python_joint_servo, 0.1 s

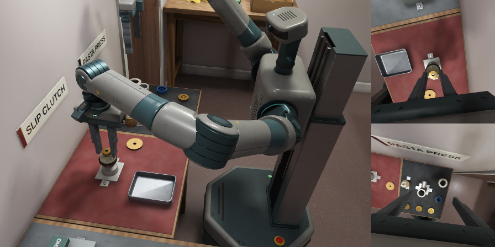R joints 140 5 -121 58 144 -100 44, 613 -37 252, 0 0 -100, 0 -100 0, 128. L joints 135 47 -123 86 118 -94 116, 610 383 98, 1 -1 -100, 99 -11 1, 37. Torso joints 446. Base. Camera 330 1034 770, 5 -77 -64, -99 -10 4
right.servo_j([2.447, 0.091, -2.111, 1.017, 2.505, -1.743, 0.760])
right.gripper.move(0.128)
left.servo_j([2.351, 0.821, -2.140, 1.507, 2.066, -1.641, 2.020])
left.gripper.move(0.037)
torso.move(0.446)
base.move(0.000, 0.000, 0.000)

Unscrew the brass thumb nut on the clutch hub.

right.servo_j([2.447, 0.092, -2.112, 1.018, 2.505, -1.743, 0.760])
left.servo_j([2.293, 0.843, -2.042, 1.503, 2.025, -1.691, 1.426])
